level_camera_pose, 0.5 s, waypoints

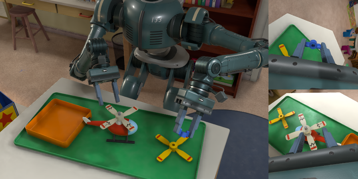R -109 692 780, 22 66 -72, -90 -15 -41, 52. L 132 657 594, -37 71 -60, -84 -53 -11, 42. Base. Camera 848, -2 64 77, 100 3 0
R473673445522566428410485459052 L533664398463571440416447489042 B500500500

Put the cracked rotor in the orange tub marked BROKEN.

R480673443519568429403500474052 L533664398463571440416447489039
